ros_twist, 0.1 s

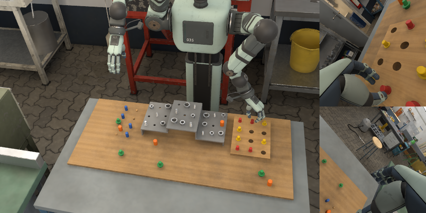R 502 -251 1254, 0 0 -100, 100 0 0, 81, tips 13 -10 103, 18 89 104, 3 90 105, -11 90 102. L 387 297 911, 0 -1 -100, -42 -91 0, 25, tips 13 -21 105, 20 -58 105, 6 -58 105, -9 -34 55. Base. Camera 1514 213 2103, -67 -21 -71, -23 97 -7

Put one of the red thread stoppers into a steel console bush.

right_twist: {linear: {x: 0.003, y: 0.002, z: -0.001}, angular: {x: 0.00, y: 0.00, z: 0.00}}
right_gripper: {position: 0.081}
right_thumb: {thumb_x: 0.000, thumb_y: 0.000, thumb_z: 0.000}
right_index: {index_x: 0.000, index_y: 0.000, index_z: 0.000}
right_middle: {middle_x: 0.000, middle_y: 0.000, middle_z: 0.000}
right_ring: {ring_x: 0.000, ring_y: 0.000, ring_z: 0.000}
left_twist: {linear: {x: -0.002, y: 0.000, z: -0.034}, angular: {x: 0.00, y: 0.00, z: 0.00}}
left_gripper: {position: 0.015}
left_thumb: {thumb_x: 0.000, thumb_y: 0.000, thumb_z: 0.000}
left_index: {index_x: 0.000, index_y: 0.000, index_z: 0.000}
left_middle: {middle_x: 0.000, middle_y: 0.000, middle_z: 0.000}
left_ring: {ring_x: 0.000, ring_y: 0.000, ring_z: 0.000}
cmd_vel: {linear: {x: 0.000, y: 0.000}, angular: {z: 0.00}}
